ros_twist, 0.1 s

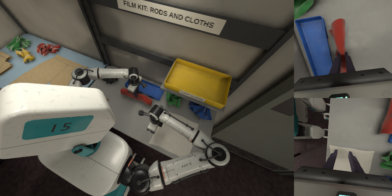R 329 -186 112, 0 0 -100, 100 -1 0, 46. L 523 51 78, 0 0 -100, -100 1 0, 17. Base. Camera 77 -259 973, 44 22 -87, 43 -90 -1

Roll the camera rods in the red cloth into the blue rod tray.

right_twist: {linear: {x: 0.000, y: 0.000, z: 0.000}, angular: {x: 0.00, y: 0.00, z: 0.00}}
right_gripper: {position: 0.046}
left_twist: {linear: {x: 0.000, y: 0.000, z: 0.000}, angular: {x: 0.00, y: 0.00, z: 0.00}}
left_gripper: {position: 0.009}
cmd_vel: {linear: {x: 0.000, y: 0.000}, angular: {z: 0.00}}
